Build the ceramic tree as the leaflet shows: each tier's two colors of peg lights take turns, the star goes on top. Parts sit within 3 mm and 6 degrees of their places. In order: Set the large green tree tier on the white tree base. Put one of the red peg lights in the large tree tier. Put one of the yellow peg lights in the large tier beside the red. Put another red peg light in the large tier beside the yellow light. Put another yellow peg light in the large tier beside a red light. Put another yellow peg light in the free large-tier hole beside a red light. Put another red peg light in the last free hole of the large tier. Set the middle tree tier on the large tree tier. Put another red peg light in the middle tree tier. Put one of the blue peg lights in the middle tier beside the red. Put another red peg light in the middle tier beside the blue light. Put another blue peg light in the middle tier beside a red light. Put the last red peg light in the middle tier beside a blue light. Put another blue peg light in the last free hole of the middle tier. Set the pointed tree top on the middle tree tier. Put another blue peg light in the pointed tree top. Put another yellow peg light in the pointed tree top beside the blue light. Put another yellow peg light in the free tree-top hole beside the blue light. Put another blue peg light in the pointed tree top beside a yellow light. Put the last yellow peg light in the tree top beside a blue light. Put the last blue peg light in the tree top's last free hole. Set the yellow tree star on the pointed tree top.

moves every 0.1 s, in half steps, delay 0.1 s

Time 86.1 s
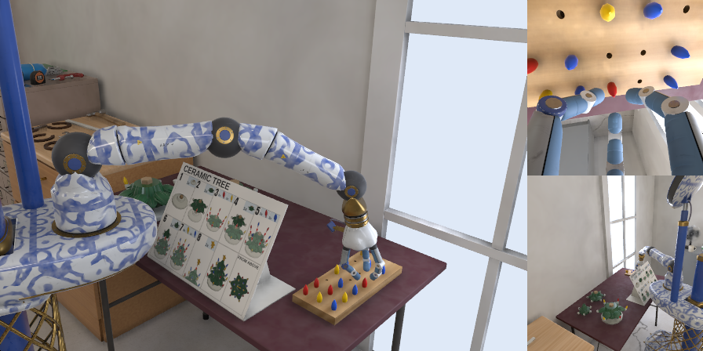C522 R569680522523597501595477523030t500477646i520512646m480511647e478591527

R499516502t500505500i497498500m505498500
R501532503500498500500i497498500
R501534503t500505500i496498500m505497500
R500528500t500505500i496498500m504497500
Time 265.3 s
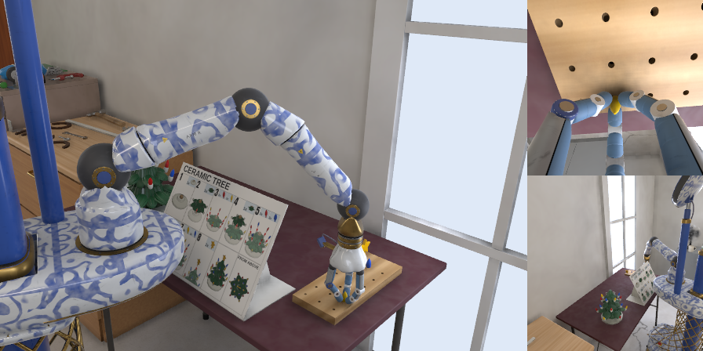C522 R554687506500600500598500518009t500487647i511506647m490506647e493571514

R498454499i489494494
R500468500
R502488501
hold
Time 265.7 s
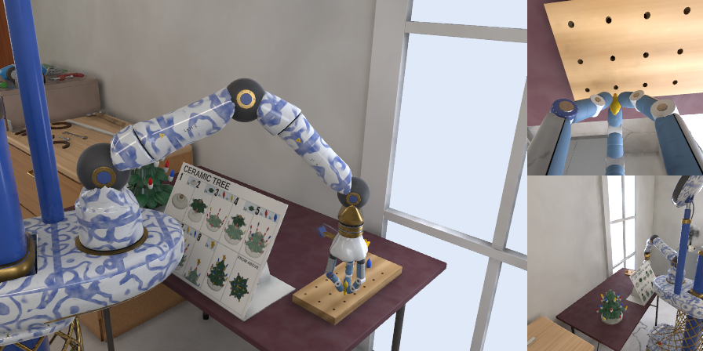C522 R554679506501600500598499518008t500487647i511506646m490506647e491566514

hold
R503496514
R506492532
R498486551502500501500
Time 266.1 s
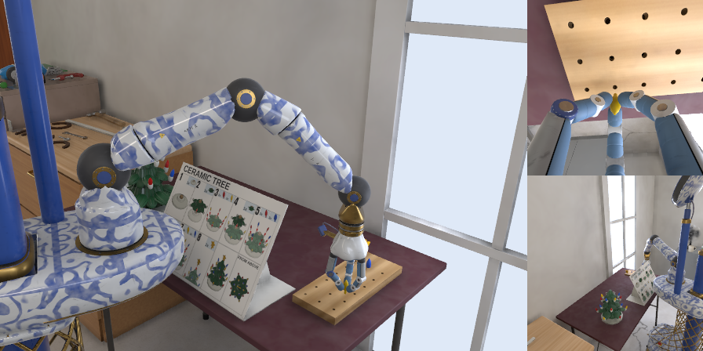C522 R554679507500600500598500518008t500487647i511506646m490506647e490566515

R482480565
R465474577502500504500
R452472586502500504500
R442472587502500504500
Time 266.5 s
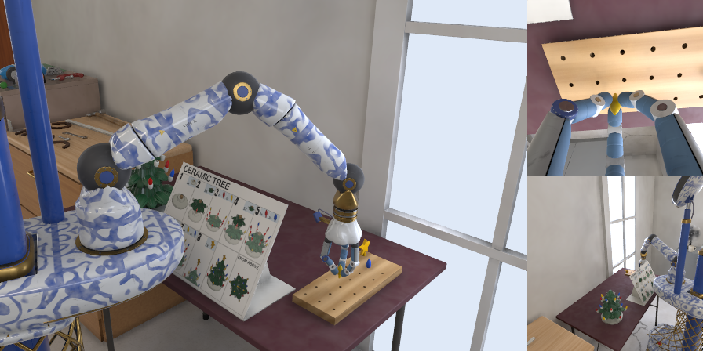C522 R551675521499600501598501518008t500487647i511506646m490506647e487562522

R439472584504500505500
R436472582504500505500e457464541
R434472581504500505500
R431472579503500507500
